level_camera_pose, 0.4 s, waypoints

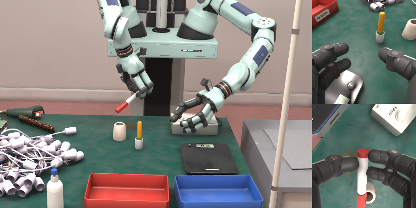R -36 640 1807, 30 92 24, 62 0 -79, 11, tips 0 -19 158, 15 15 159, -15 15 160. L 113 687 1666, -77 47 -44, -50 0 87, 48, tips 0 36 177, 15 -35 178, -15 -35 178. Camera 786, 1 35 94, 100 -4 0
R491660702530592524562500421011t500500500i500500500m500500500 L528672667423547456450500587048t500500500i500500500m500500500

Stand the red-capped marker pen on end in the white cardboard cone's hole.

R486655695560578517527500404000t500505497i500497498m500495498 Lm500499500
